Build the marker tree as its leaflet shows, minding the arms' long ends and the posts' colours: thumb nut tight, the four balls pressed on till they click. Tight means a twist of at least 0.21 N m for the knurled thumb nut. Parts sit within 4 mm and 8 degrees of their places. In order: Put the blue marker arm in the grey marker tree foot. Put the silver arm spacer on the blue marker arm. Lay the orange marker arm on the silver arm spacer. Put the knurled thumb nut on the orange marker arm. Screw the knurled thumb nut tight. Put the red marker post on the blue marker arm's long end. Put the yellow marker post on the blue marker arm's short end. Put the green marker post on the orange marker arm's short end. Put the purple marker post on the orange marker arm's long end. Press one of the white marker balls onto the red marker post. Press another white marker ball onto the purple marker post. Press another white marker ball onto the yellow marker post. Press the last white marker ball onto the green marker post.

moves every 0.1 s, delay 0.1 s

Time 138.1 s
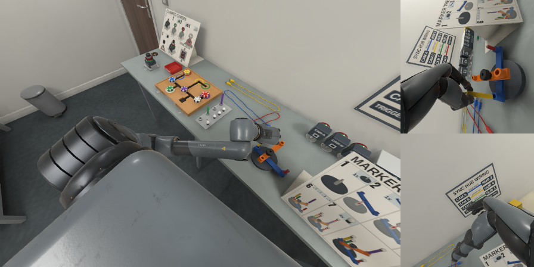C558 R623534280483545588598513512096t517487622i529606623m506607625r482607621e609572171 L572627326528582550405518524001t516468624i524446625m506455563r486457556e450612309 E537557

L501505499
hold
L500501500
hold
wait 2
L499501500499500499500
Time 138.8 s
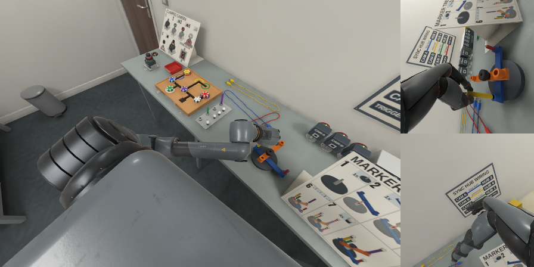C558 R623534280483545588598513512096t517487622i529606623m506607625r482607621e609572171 L572628326529582550405519524001t516468624i524446625m506455563r486457556e449613308 E537557

hold
L499502500500500499500
L500504500
L500506500
L500505500
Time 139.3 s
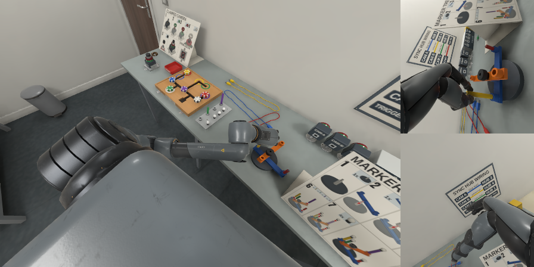C558 R623534280483545588598513512096t517487622i529606623m506607625r482607621e609572171 L572630326530582549405520524001t516468624i524446625m506455563r486457556e449613307 E537557

L500505500
L500505500
L500505500
L500505500
hold
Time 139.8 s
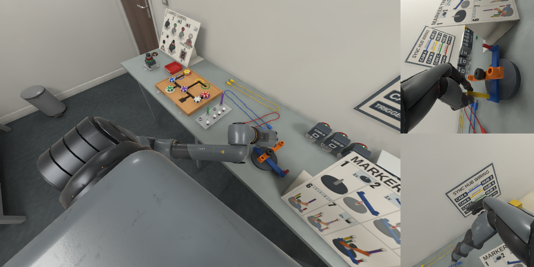C558 R623534280483545588598513512096t517487622i529606623m506607625r482607621e609572171 L572633326530582549405520524001t516468624i524446625m506455563r486457556e448613306 E537557

hold
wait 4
Lt502491498i499508497
Lt501497499i500503499
L500500500500499500500t500501500i500499500
Lt500501500i500499500
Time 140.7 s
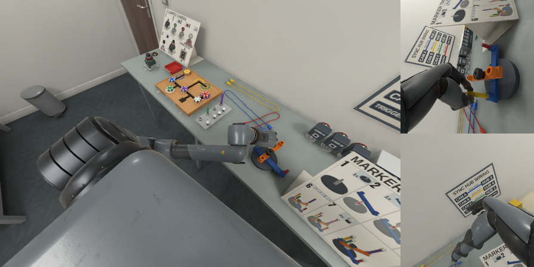C558 R623534280483545588598513512096t517487622i529606623m506607625r482607621e609572171 L572633326530582549405520524001t516468624i524445625m506455563r486457556e448613306 E537557

L500500500500499500500t500502500i500498500
L500497500t500502500i500498500
L499488500500500500500t501506500i501493500m500500502r500501502
L498478501t500510500i501487500m500501506r500501505
L492473508500497500500t500511500i501486500m500502507r500501505
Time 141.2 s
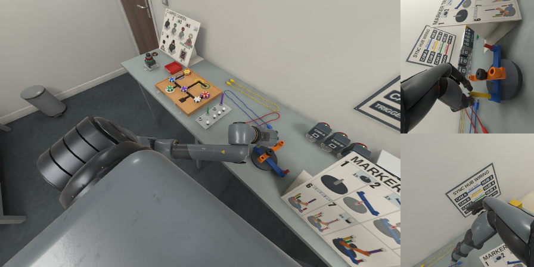C558 R623534280483545588598513512096t517487622i529606623m506607625r482607621e609572171 L572630326529582549405520523008t516473624i525440625m506455564r486457557e449614306 E537557

L484474517500492501500t500506500m500501507r500501505
L474486527499489501500t500501500m500500506r500501505
L466498534499489500500r500501504
L462503537500489500500r500501503
L461503538500489501500r500501502
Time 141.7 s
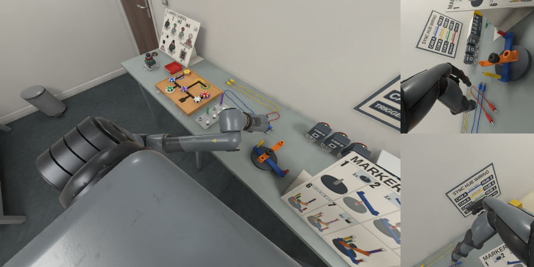C558 R623534280483545588598513512096t517487622i529606623m506607625r482607621e609572171 L559622339521583553402520507021t516480624i526428625m506456574r487459565e442611308 E537557

L462503538500489501500m500500501
L463503538500488501500
L463504538500488501500e481495492
L462504538500489501500e482495492
L462504538500489501500
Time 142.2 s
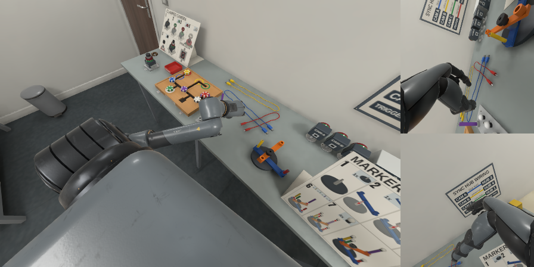C558 R623534280483545588598513512096t517487622i529606623m506607625r482607621e609572171 L538624360508583555403519486020t516480624i526428625m506456575r487460567e429607305 E537557

L462503538500488500500
L462503539500488500500
L463504537500489501500
L468510532500489501500
L474516526500490501500
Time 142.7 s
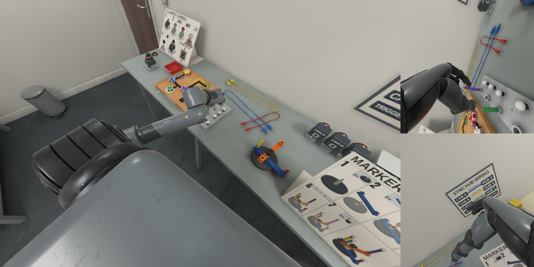C558 R623534280483545588598513512096t517487622i529606623m506607625r482607621e609572171 L517626380496584555408518466020t516480624i526428625m506456575r487460567e421604302 E537557

L486521515500492501500
L496521505500495500500
L501514500
hold
hold
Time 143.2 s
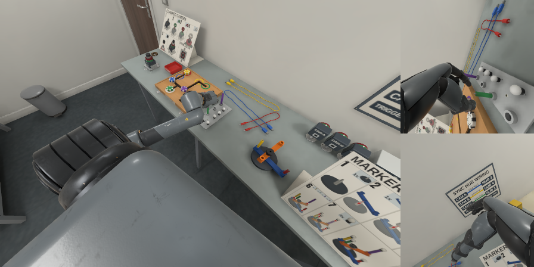C558 R623534280483545588598513512096t517487622i529606623m506607625r482607621e609572171 L511635385490584554412517457020t516480624i526428625m506456575r487460567e422607299 E537557

hold
L499508500t500496500i499505500
L499515500t500494500i499507500
L500516499i499507500
L500513499t500495500i499508499
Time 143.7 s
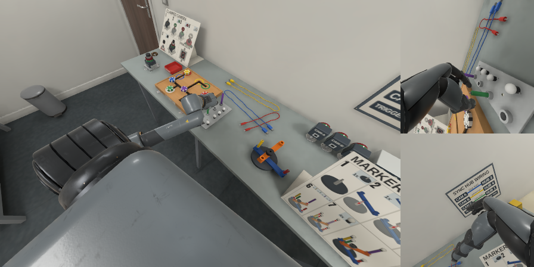C558 R623534280483545588598513512096t517487622i529606623m506607625r482607621e609572171 L511639385490584554411517457014t516476624i525433626m506456575r487460567e423608298 E537557

Lt500496500i499507499
L500502500t500496500i499507500
Lt500495500
L500500500t500495500i499505500
Lt500495500i499507500
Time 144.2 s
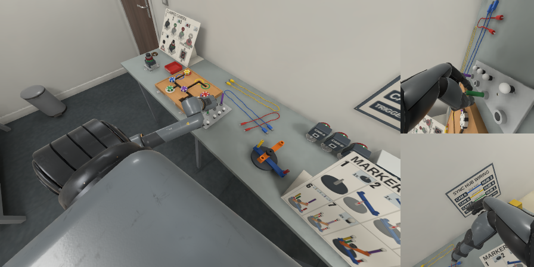C558 R623534280483545588598513512096t517487622i529606623m506607625r482607621e609572171 L511642385490584554411517457002t516469624i524443625m506456575r487460567e424609296 E537557

Lt500494500
Lt501496499i500505498m500500499
Lt501492497i499508496m500500497r500500498
Lt502489496i499511495r500500497
Lt502488496i499509495m500500497
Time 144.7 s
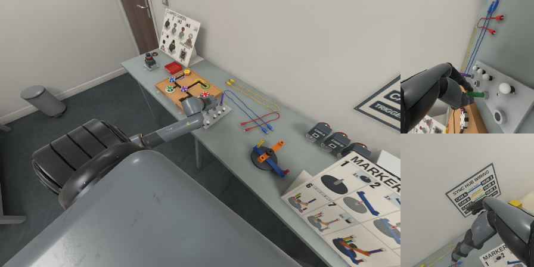C558 R623534280483545588598513512096t517487622i529606623m506607625r482607621e609572171 L511642385490584554411517457000t516468624i524445626m506456573r487460566e424609296 E537557

Li499510495m500500497r500500497
Lt503490497m500500497r500500497
hold
Lm500500497r500500497
L500498500
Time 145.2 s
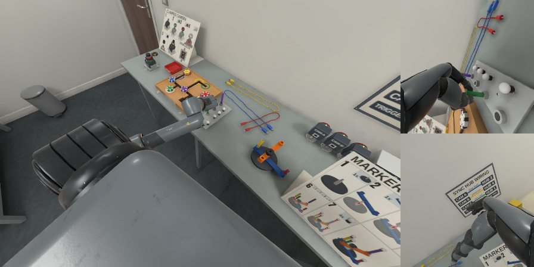C558 R623534280483545588598513512096t517487622i529606623m506607625r482607621e609572171 L511642385490584554411517457000t516466623i524445625m506456569r487460561e424609296 E537557

L500488500
L501477499500501500500m500500497r500499498
L508471491500505500500
L517471482500510500500
L527479472500512501500m500499498r500499498
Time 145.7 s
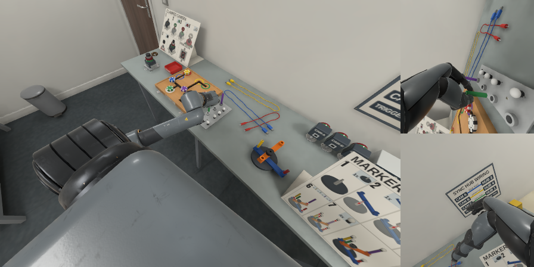C558 R623534280483545588598512512096t517487622i529606623m506607625r482607621e609572171 L514632383493584554409518462000t516466623i524445625m506456565r487459558e422606299 E537557

L535487466500512500500
L538491463499511500500
L538491461499511500500
L536491461500512500500
L535491460500512500500
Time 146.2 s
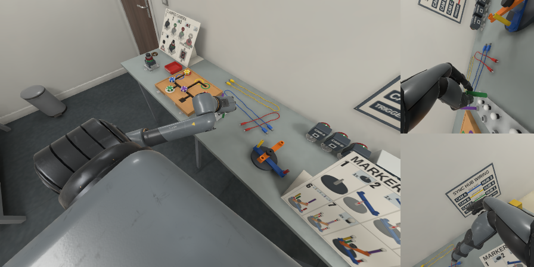C558 R623534280483545588598513512096t517487622i529606623m506607625r482607621e609572171 L533625363505584554403517482000t516466623i524445625m506455564r487458556e425606304 E537557

L533492459500512500500
L532492458499512499500
L531492456499512499500
L530491455500512500500
L527491454500512500500
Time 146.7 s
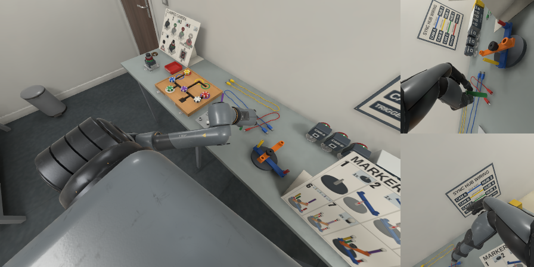C558 R623534280483545588598513512096t517487622i529606623m506607625r482607621e609572171 L551621340517584552402517504000t516466623i524445625m506455564r487458556e434609307 E537557

L525491454499512500500
L525491453499512500500
L524493454500512500500
L522498458500512500500
L518504465499511500500
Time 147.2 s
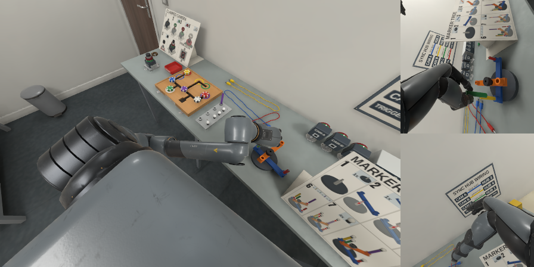C558 R623534280483545588598512512096t517487622i529606623m506607625r482607621e609572171 L566616315528584548405517526000t516466623i524445625m506455563r487458556e447612309 E537557

L510513480499508499500
L503519493499505499500
L499515499
L499506501500501500500
hold
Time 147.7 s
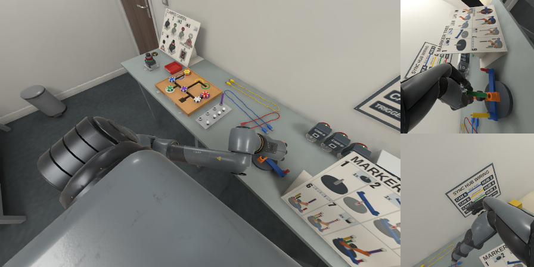C558 R623534280483545588598512512096t517487622i529606623m506607625r482607621e609572171 L570623308533584544408517536000t516466623i524445625m506455563r487458556e449613308 E537557

hold
hold
L500501500500500499500t504490498r500499500
L499504500501500499500
L499505500501500499500
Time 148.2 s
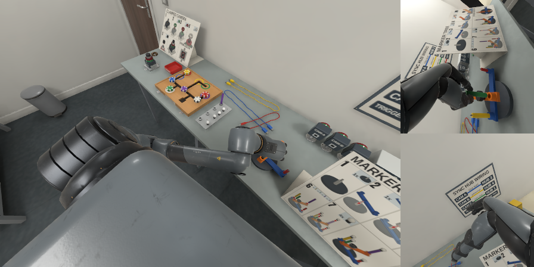C558 R623534280483545588598513512096t517487622i529606623m506607625r482607621e609572171 L570623308534583544408518536000t516467624i524445625m506455563r486457556e448613307 E537557

L500505500
L500505500
L500504500
L500504500
L500506500
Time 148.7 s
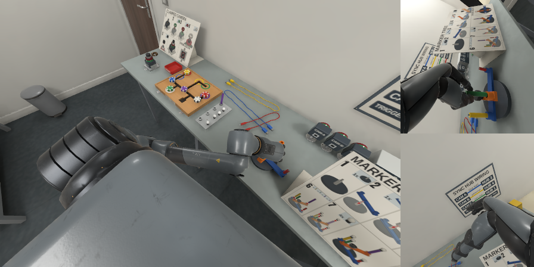C558 R623534280483545588598513512096t517487622i529606623m506607625r482607621e609572171 L570625308534583545409518536000t516467624i524445625m506455563r486457556e447613307 E537557

L500499500
hold
hold
hold
hold
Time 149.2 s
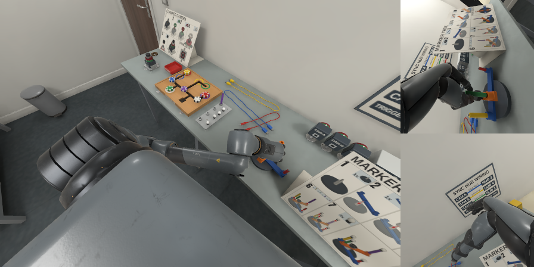C558 R623534280483545588598513512096t517487622i529606623m506607625r482607621e609572171 L570625308534583544409518536000t517467624i524445625m506455563r486457556e447613307 E537557

hold
L500498500501500500500
L500496500
hold
hold
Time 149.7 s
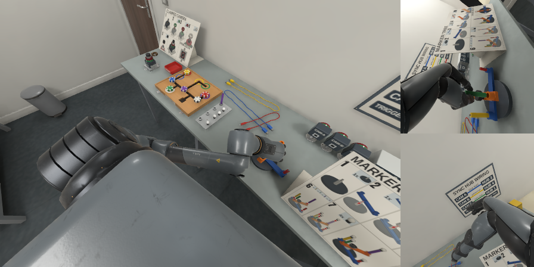C558 R623534280483545588598513512096t517487622i529606623m506607625r482607621e609572171 L570624308534582545409518536000t517467624i524445625m506455563r486457556e447613307 E537557

hold
L499501500
L499502500
L499502501
hold
hold
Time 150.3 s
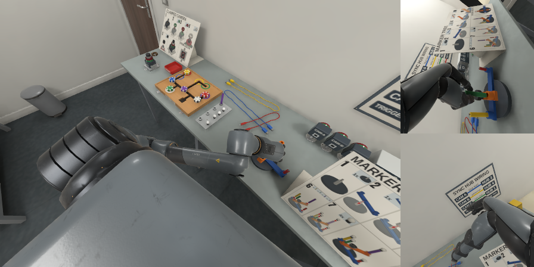C558 R623534280483545588598513512096t517487622i529606623m506607625r482607621e609572171 L569625308534582545409518536001t517467624i524445625m506455563r486457556e447613307 E537557

hold
L500500499t502489496i499509496
L501501499
L501502499
L500503499
L500505499
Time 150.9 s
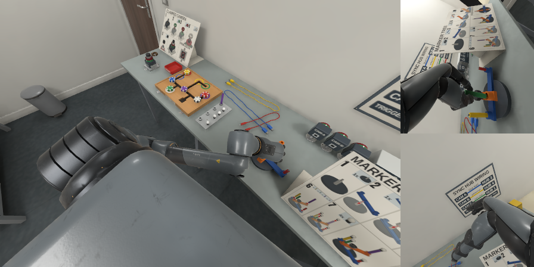C558 R623534280483545588598513512096t517487622i529606623m506607625r482607621e609572171 L570625308534582545409518536000t516467623i524445624m506455563r486457556e447613307 E537557

L500505500
L499505500
L500500500
hold
hold
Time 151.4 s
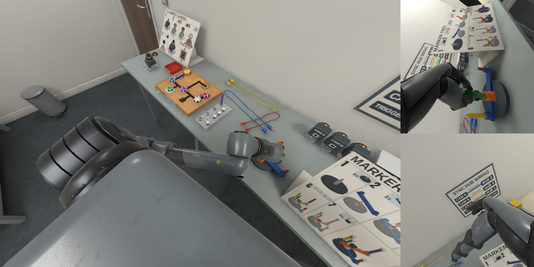C558 R623534280483545588598512512096t517487622i529606623m506607625r482607621e609572171 L570626308534582545409518536000t515466623i524445625m506455563r486457556e447613306 E537557

hold
L499499500
hold
hold
L500497501
L499494501501500500500
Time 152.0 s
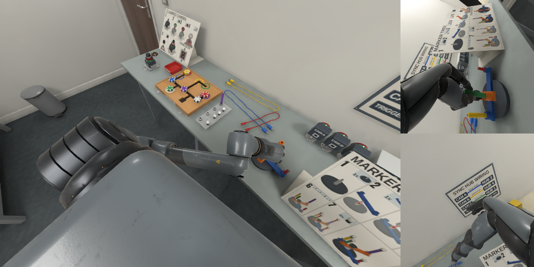C558 R623534280483545588598513512096t517487622i529606623m506607625r482607621e609572171 L570626308534582545409518536000t516465623i524445624m506455563r486457556e447613306 E537557

L499495500
L500498500
hold
hold
L500502500498500497500
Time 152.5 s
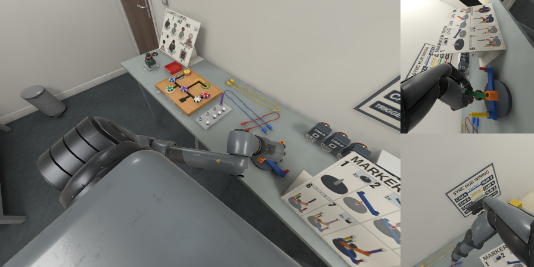C558 R623534280483545588598513512096t517487622i529606623m506607625r482607621e609572171 L569624308534582546409518536000t516466623i524445625m506455563r486457556e447613307 E537557

L499504500496500494500
L499503500497500495500
hold
hold
hold
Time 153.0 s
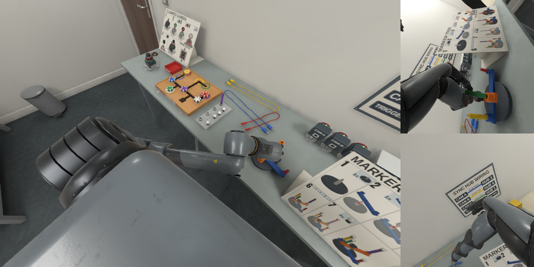C558 R623534280483545588598512512096t517487622i529606623m506607625r482607621e609572171 L570625308539581543410524536000t516466623i524445625m506455563r486457556e444613305 E537557

L500501500
L499501500499500499500
L499502500
L499503500
L500505500
